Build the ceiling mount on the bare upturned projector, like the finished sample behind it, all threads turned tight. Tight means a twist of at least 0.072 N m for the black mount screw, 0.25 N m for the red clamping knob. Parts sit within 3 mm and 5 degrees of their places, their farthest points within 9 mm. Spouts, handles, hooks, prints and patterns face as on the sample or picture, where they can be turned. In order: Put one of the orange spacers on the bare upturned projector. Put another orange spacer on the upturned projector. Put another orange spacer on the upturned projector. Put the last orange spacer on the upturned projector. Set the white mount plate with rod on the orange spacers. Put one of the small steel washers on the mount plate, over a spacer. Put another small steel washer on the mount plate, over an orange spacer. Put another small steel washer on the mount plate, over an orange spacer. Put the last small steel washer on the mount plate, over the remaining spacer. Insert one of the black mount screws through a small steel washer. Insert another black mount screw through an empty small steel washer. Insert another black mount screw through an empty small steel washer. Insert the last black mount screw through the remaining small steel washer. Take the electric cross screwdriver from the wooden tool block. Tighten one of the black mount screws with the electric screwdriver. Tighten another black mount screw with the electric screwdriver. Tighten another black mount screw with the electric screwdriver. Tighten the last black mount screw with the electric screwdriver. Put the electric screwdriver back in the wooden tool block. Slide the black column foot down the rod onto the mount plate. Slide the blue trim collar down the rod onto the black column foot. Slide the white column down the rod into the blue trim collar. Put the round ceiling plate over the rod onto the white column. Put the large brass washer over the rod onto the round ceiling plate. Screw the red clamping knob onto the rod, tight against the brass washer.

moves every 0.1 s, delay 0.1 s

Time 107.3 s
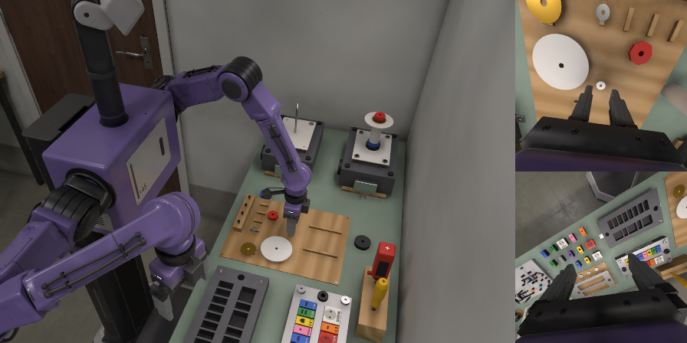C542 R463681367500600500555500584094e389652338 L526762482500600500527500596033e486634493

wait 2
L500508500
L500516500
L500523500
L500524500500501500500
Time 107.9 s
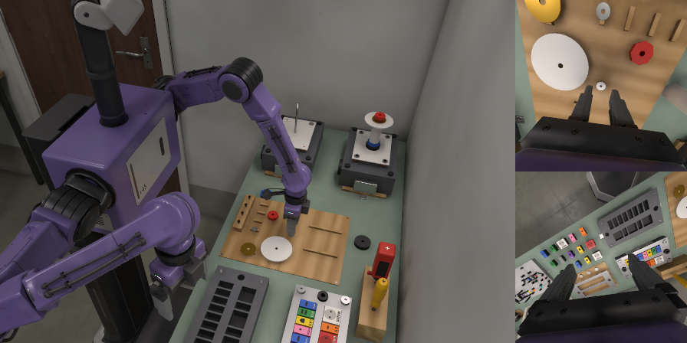C542 R463681367500600500555500584094e389652338 L526764482500600500527500596033e487636493

L500521500
L500516500
hold
hold
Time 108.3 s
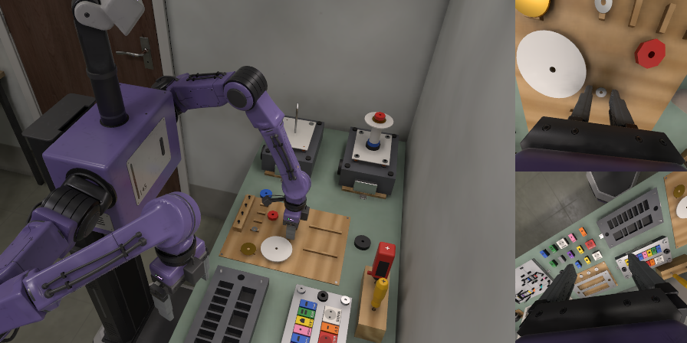C542 R463681367500600500555500584094e389652338 L526771482500600500527500596033e489641492

hold
hold
L500500500500500500468
hold
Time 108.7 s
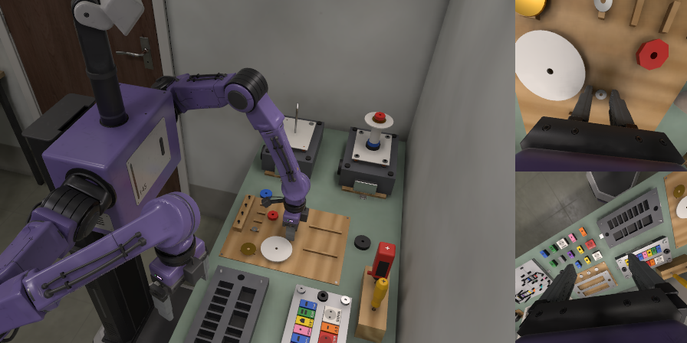C542 R463681367500600500555500584094e389652338 L526772482500600500528500596033e490642492

hold
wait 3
L500487502500499500500
L499473507
L498458521500498500500
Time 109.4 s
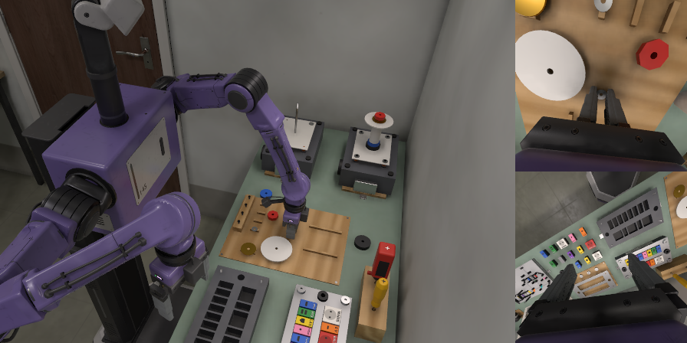C542 R463681367500600500555500584094e389652338 L526771482500600500528500596018e490641492

L496451536500497500500
L495451551500497500500
L494455561500496501500
L493461568500496501500
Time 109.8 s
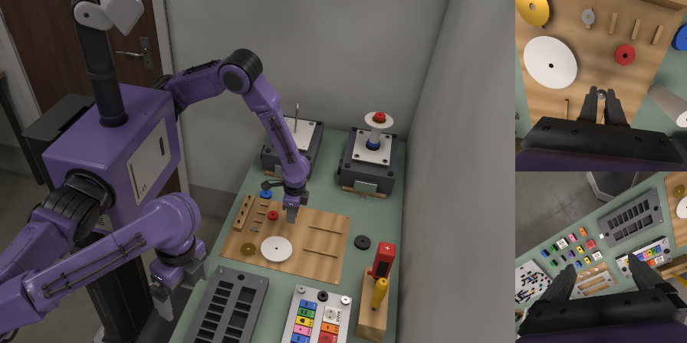C542 R463681367500600500555500584094e389652338 L526758490501600500525500597018e486629499

L492465571500495501500
L491469573501495501500
L491471573501495500500
L492473574501495500500
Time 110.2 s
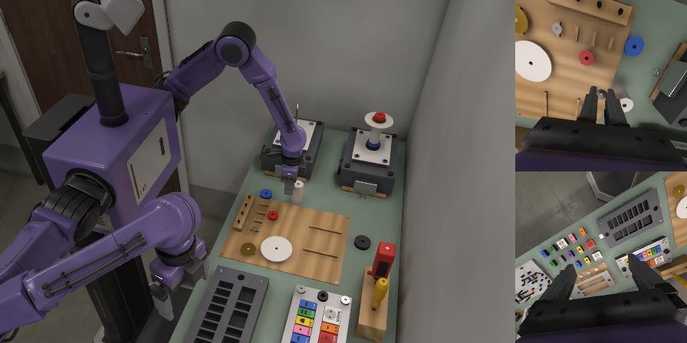C542 R463681367500600500555500584094e389652338 L524746511500600499521501598018e482618513

L492474575500495500500
L493474575500495501500
L492474576500495501500
L492474576501495500500
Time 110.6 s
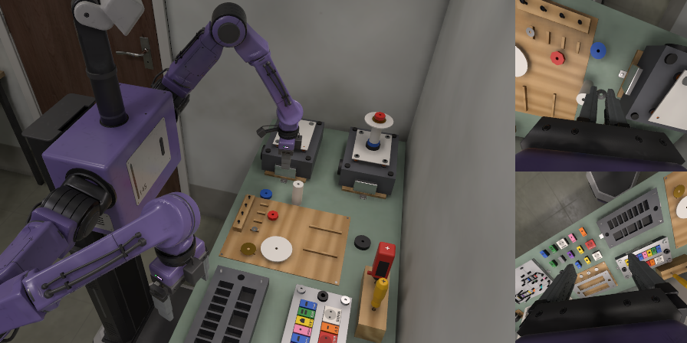C542 R463681367500600500555500584094e389652338 L522738534500600499515501599018e477612527

L493474576501495500500e482491532
L493475576501495500500
L495475576501495500500
L496475577501495500500
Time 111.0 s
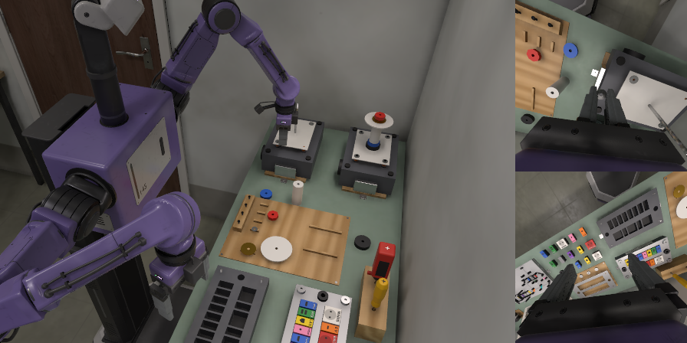C542 R463681367500600500555500584094e389652338 L520730556500600499510501599018e472609538

L498476577501495500500
L500478577501495501500
L505481577501496500500
L512489576501496500500
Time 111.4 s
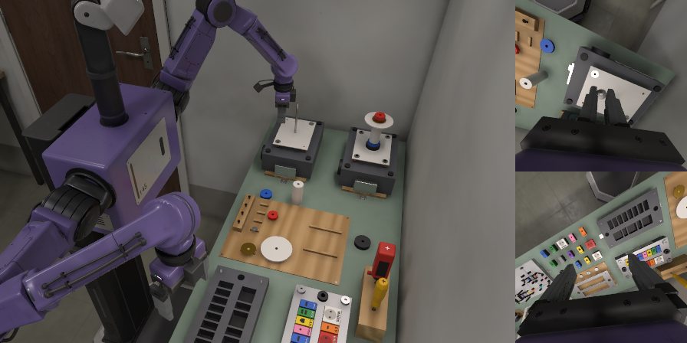C542 R463681367500600500555500584094e389652338 L519723579500600499505501600018e468609548

L519501572501496500500
L520523559501496500500
L518543544501496500500
L512551527
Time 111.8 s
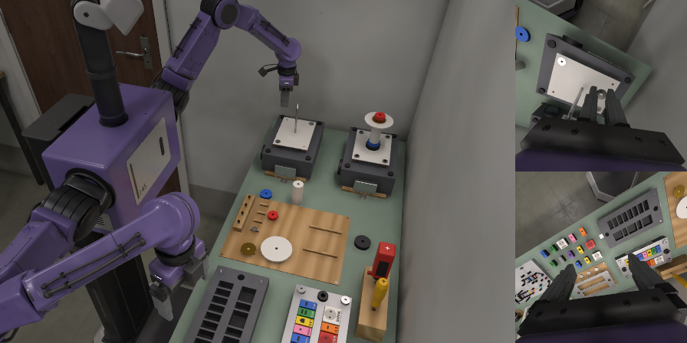C542 R463681367500600500555500584094e389652338 L524721601500600499501501600018e471617560

L508547514501497499500
L503532506
hold
hold
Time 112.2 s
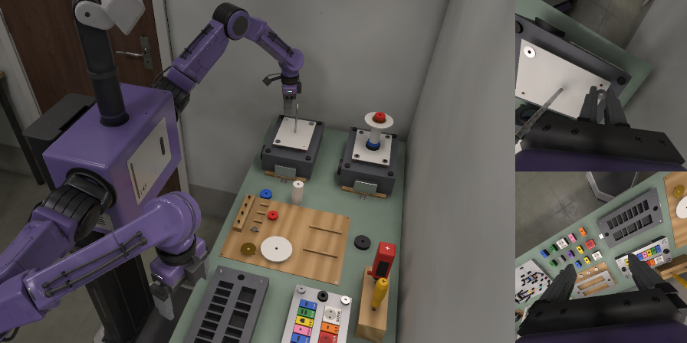C542 R463681368500600500555500584094e389652338 L527736608500600500498500600018e477628566

L501502499500500500500
hold
hold
hold
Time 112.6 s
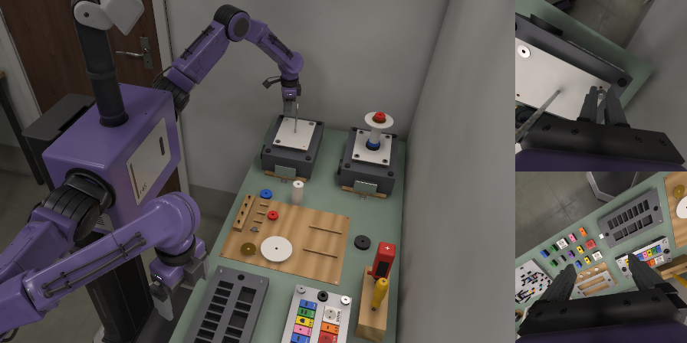C542 R463681367500600500555500584094e389652338 L527737608500600500498500600018e477629567

hold
hold
L500507500
L500514500
L500518500
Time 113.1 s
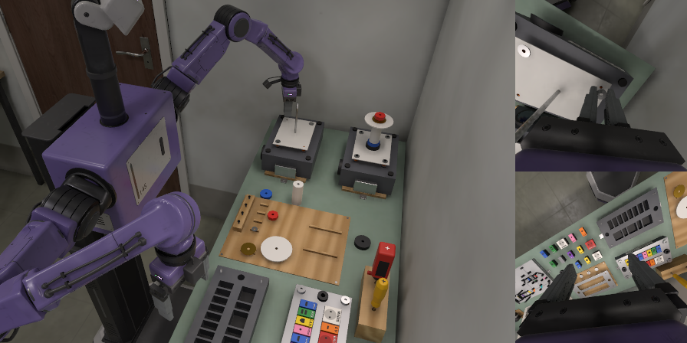C542 R463681367500600500555500584094e389652338 L527738608500600500498500600018e478629567

L500517500
L500513500
L500510499
L500506500
